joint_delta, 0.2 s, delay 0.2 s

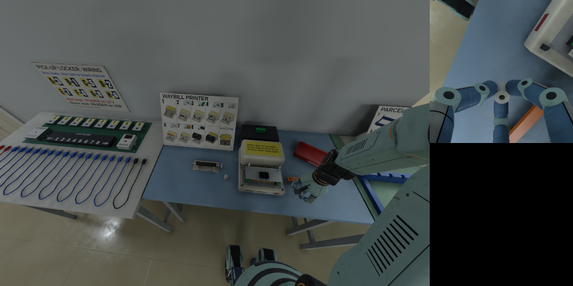R joints 23 17 131 10 24 -31, 307 -140 61, 0 1 -100, 100 -1 0, 12, tips 0 -14 146, 13 7 146, -12 7 146. Torso joints 250. Base. Camera 49 217 692, 63 6 -78, 9 -100 0

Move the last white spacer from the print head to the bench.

R511562508532431454488t500507496i490495494m510495494 B500500500
